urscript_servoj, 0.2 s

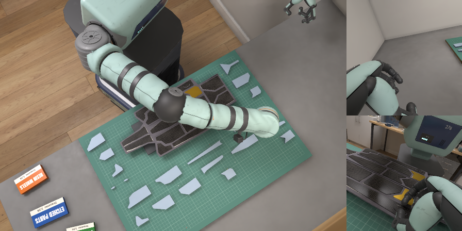R joints 122 32 -116 57 -90 144 11, 531 -143 46, -19 -44 -88, -94 34 3, 4, tips 15 27 90, 16 49 92, 6 37 56. L joints 42 106 -15 116 114 -50 65, 544 303 134, 5 -50 -87, -99 -10 0, 26, tips 13 -12 91, 13 -66 92, 6 -37 62. Torso joints 106. Base. Camera 584 -419 1016, -17 21 -96, 78 62 0
servoj([2.1207, 0.5651, -2.0216, 0.9936, -1.5724, 2.5153, 0.1839]) # right
rq_move(242) # right
set_thumb([0.015, 0.027, 0.090]) # right
set_index([0.016, 0.049, 0.092]) # right
set_middle([0.006, 0.037, 0.056]) # right
servoj([0.7277, 1.8491, -0.2685, 2.0317, 1.9831, -0.8758, 1.1371]) # left
rq_move(172) # left
set_thumb([0.013, -0.012, 0.091]) # left
set_index([0.013, -0.066, 0.092]) # left
set_middle([0.006, -0.037, 0.062]) # left
set_torso([0.106])
set_base([0.000, 0.000, 0.0000])

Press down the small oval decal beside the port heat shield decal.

rq_move(223) # right
set_thumb([0.015, 0.023, 0.090]) # right
set_index([0.015, 0.055, 0.092]) # right
set_middle([0.006, 0.036, 0.059]) # right
rq_move(171) # left
set_thumb([0.013, -0.012, 0.090]) # left
set_base([0.000, 0.000, -0.0003])
